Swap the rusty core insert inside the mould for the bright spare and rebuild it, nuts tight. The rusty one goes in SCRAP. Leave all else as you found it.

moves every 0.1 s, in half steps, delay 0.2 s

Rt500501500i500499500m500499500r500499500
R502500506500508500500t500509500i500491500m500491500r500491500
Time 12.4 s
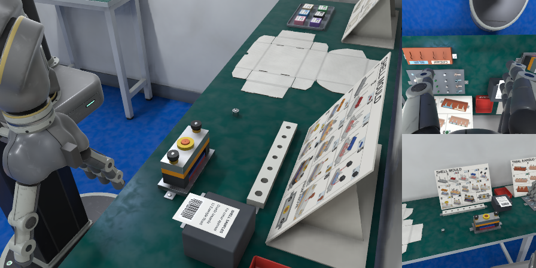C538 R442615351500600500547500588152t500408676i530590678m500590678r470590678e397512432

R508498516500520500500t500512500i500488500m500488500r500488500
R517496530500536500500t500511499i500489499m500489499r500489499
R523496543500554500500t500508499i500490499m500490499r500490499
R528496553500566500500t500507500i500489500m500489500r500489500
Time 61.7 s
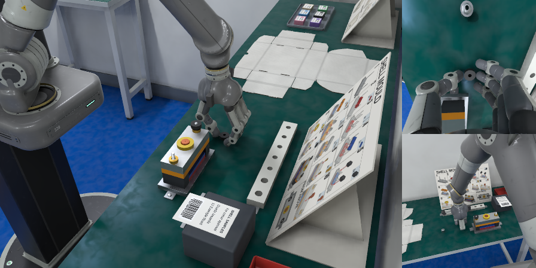C538 R509661458508600497591492459031t500475674i530525677m500529678r470525677e435522464

R496492502t500491502
R496472502500502500500t500491502i500501500r500501500
R500440500500506500500t500497501
R500412500500510500500t500502500
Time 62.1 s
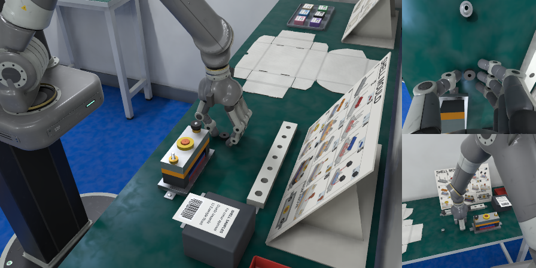C538 R509660458507600497591492459038t500467676i530528678m500529678r470528678e433520464

R498400498500522500500t500504500
R498402496500536502500
R496422492500556502500
R490452488500580502500
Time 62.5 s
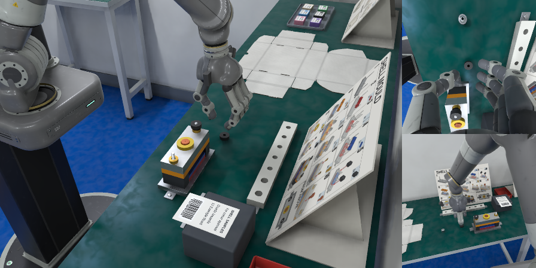C538 R508641458508600496584491447038t500468676i530528678m500529678r470528678e421515464

R486476486500594502500
R486488484500598500500
R486494484500600500500e501502518
R484498484500600502500
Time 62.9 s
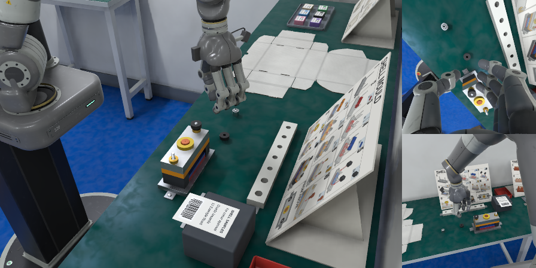C538 R506631455503600493538492408037t500469676i530528678m500529678r470529678e418513466

R486500486500598502500
R485500482498598500500
R485500482498598500500
R484500484500598500500
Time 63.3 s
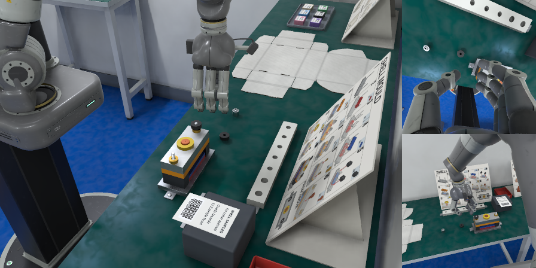C538 R502631452497600493463492407037t500469676i530528678m500529678r470529678e419514469

R486502484500598500500
R483502482500598502500
R483500482500598502500
R484500484500598500500
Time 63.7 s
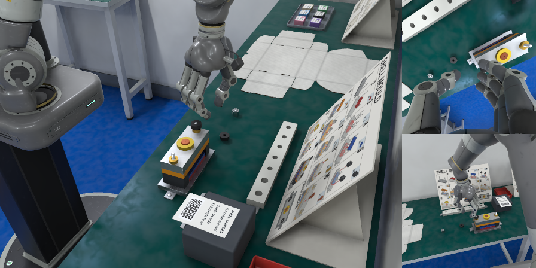C538 R499631448493600497409492459036t500469676i530528678m500529678r470529678e419514470

R483500482500598500500
R483500482500598500500
R486502486500584500500e497500518
R490502490500558500500e505508542
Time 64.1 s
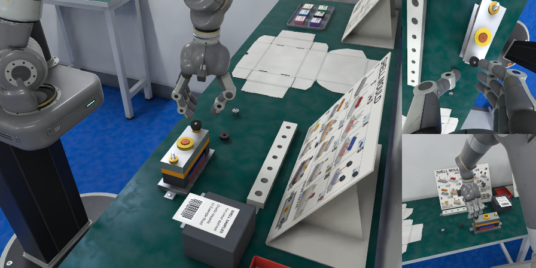C538 R495631445493600503406492532036t500469676i530528678m500529678r470529678e418514470

R494500494500540502500e516518564
R494500494500534502500e520524571
R494500494498534500500e520528571
R494500494498536500500e522532571
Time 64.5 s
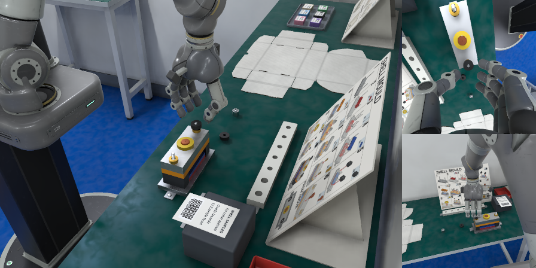C538 R493631443494600506429492569036t500469676i530528678m500529678r470529678e421517482

R494504494500540500500e532546579
R494508494500544500500e543562589
R496510496500548500500e549576591
R496510496500548500500e553588584
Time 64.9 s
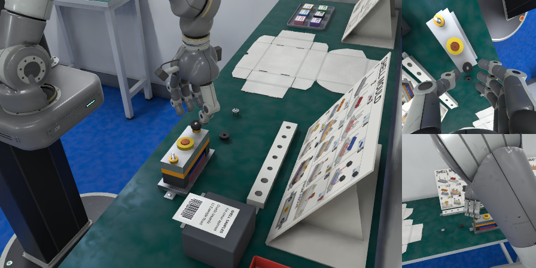C538 R492632441496600507453492588036t500469676i530528678m500529678r470529678e427527500

R498516496500542500500e552592572
R498522498500536500500t500505500i500496500m500497500r500497500e548590555
R498526498502522500500t500506500i500495500m500495500r500495500e541576539
R500528500t500506500i500495500m500495500r500495500e533558523
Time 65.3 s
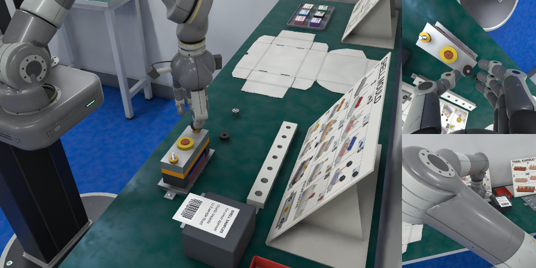C538 R491634441499600507485493599036t500469676i530528678m500529678r470528678e438547516

R500520500t500505500i500495500m500495500r500495500e518532511
Rt500503499i500499500m500499500r500499500e504510504
Rt500512495i500496498m500495498r500496498
Rt500520492i500492497m500491497r500492497
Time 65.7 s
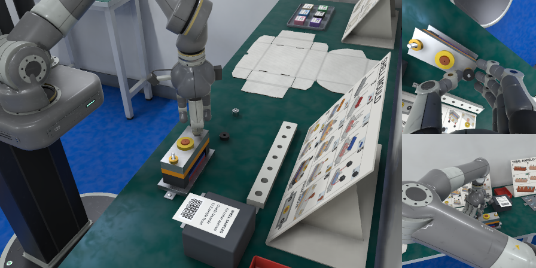C538 R491639441500600508491492599025t500475677i530522678m500523678r470523678e443555520

Rt500524489i500489496m500488496r500489496
Rt500534483i500485495m500481493r500485495
R500498504500494500500t500533482m500479492
R500498506500456500500t500533483i500492497m500476491r500492497
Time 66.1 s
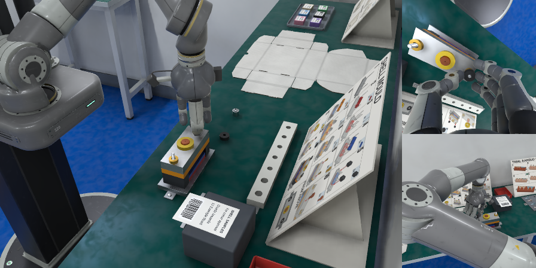C538 R491639440500600508491492599022t500479675i530513675m500524678r470514675e443555519

R500498508500410500500t500529486i500497500m500475492r500497500
R498496508500388500500t500525489i500501501m500477493r500501501
R498496510500384500500t500521491i500504502m500479493r500504502e463428457
R496496510500382500500t500518493i500505502m500483495r500505502e459430455
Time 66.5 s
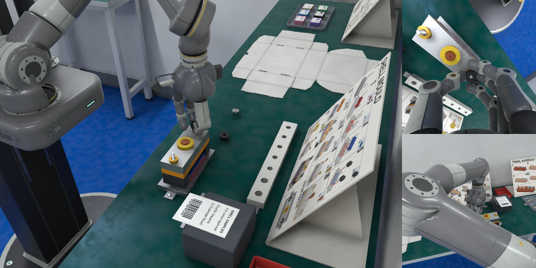C538 R491640439496600507449492585020t500482674i530504672m500526678r470504672e439545513

R494498508500382500500t500515494i500506502m500486495r500506502e459438457
R494498506498384500500t500513495i500505502m500487496r500505502e459442455
R494498506498384500500t500512496i500505502r500505502
R492498504500382500500t500512496
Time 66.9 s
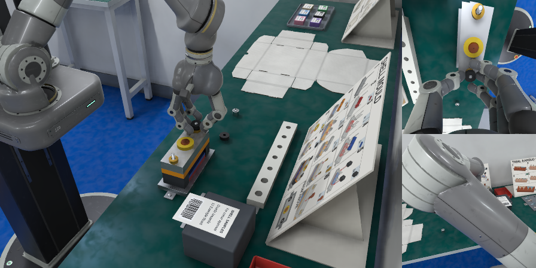C538 R492639440492600501401492514021t500480675i530510674m500524678r470510674e431531503

R492498502500382500500t500510496i500501500m500490497
R492500500500384500500t500504499i500499500m500496499r500499500
R492500500500384500500t500500499i500499499m500501500
R494498498500384500500r500499499
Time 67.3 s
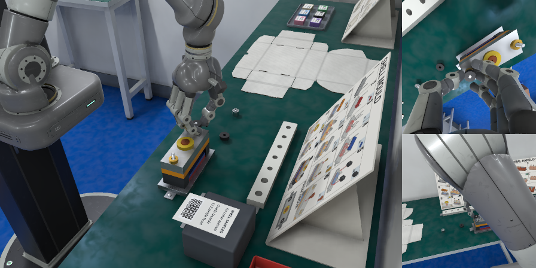C538 R492639441495600495427492432022t500478676i530513675m500524678r470514676e423521491

R496498498500384500500t500502499
R498498498500384500500
R498498498498386500500m500499500
R500498496500394498500
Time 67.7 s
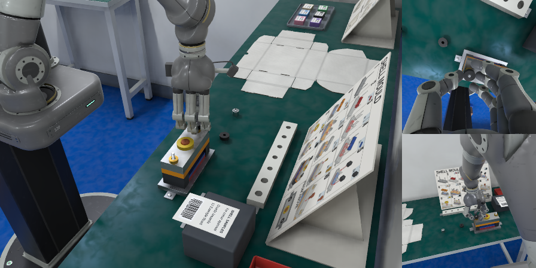C538 R491639441500600493506493400025t500476676i530512675m500525678r470512675e415514478

R500498496500400500500t500504499
R500500496500404500500
R500498498500408498500
R502498498500410498500t500505499e494496484
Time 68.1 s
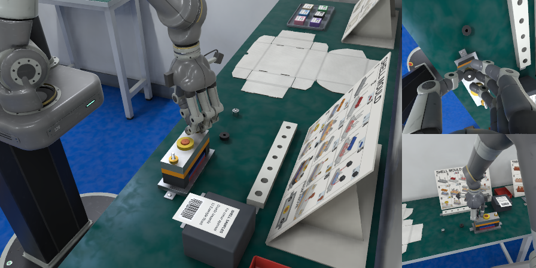C538 R491639441505600495575492435025t500477676i530512675m500525679r470512675e411511469

R502498496500410500500
R502500498500410500500
R502500498500410500500t500505499
R502498498500410500500
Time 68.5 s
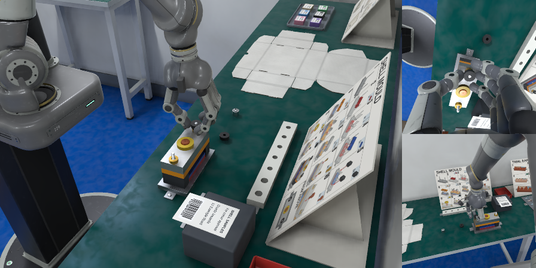C538 R491639441508600500600492498024t500477676i530512675m500525679r470512675e410511466

R504498498500410500500t500505498
R504498498500410498500m500498499
R506500500502410498500t500506498
R506498500500410500500
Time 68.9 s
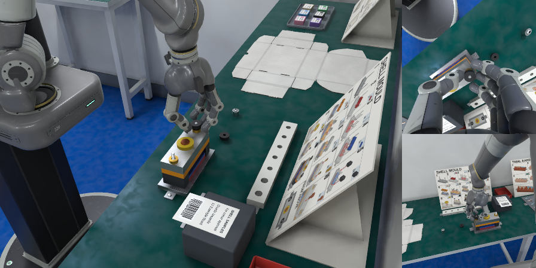C538 R490639441506600505579493561024t500478676i530512675m500525679r470512675e412511463

R504498502500408500500m500498499
R504498502500408500500m500497499e514506500
R504498502500406500500
R504498504500400500500
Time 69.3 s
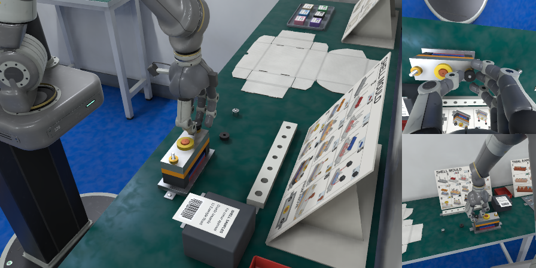C538 R491639440501600508522492597024t500478676i530512675m500525678r470512675e414512461

R502500504502410500500t500500499i500507501m500504500r500507501
R502500504502442500500t500498498i500511502m500505499r500511502
R502498504500470500500t500497498i500512502r500511502
R502498504500480500500t500497499i500508502m500501500r500508502
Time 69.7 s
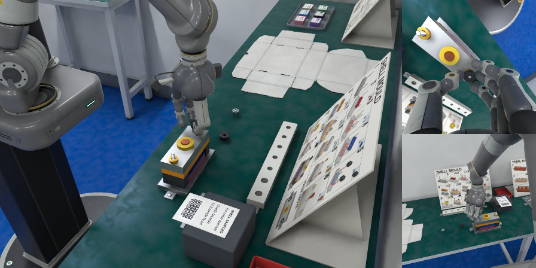C538 R491639440496600507457492590026t500477676i530515675m500526678r470516675e417513460

R500500502500482500500t500498500i500505502m500498501
R500500500500484500500t500498500r500503501
R500500500500484498500
R500500500500484498500t500498501i500501500m500499500
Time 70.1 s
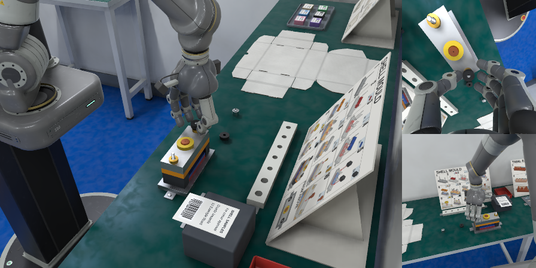C538 R491639441495600507443492582032t500473675i530526678m500528678r470525678e417513459

R500498500500484500500
R502498500500484500500
R500500500500484500500
R500500500500482500500
